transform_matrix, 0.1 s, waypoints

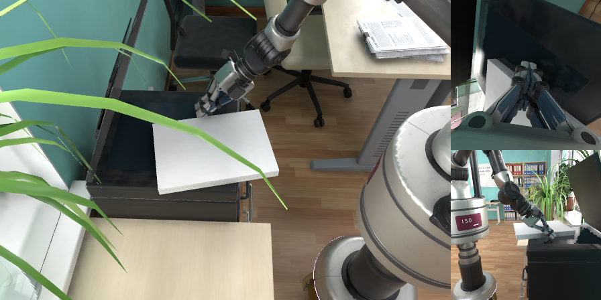R 604 216 334, 37 60 -71, -36 -61 -70, 0. Camera 55 637 1061, 44 -41 -80, -68 -73 0
matrix: 0.856 -0.365 0.367 0.604 -0.518 -0.610 0.600 0.216 0.005 -0.704 -0.710 0.334; gripper: 0.000

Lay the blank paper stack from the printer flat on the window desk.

matrix: 0.864 -0.359 0.353 0.604 -0.503 -0.611 0.611 0.216 -0.004 -0.705 -0.709 0.334
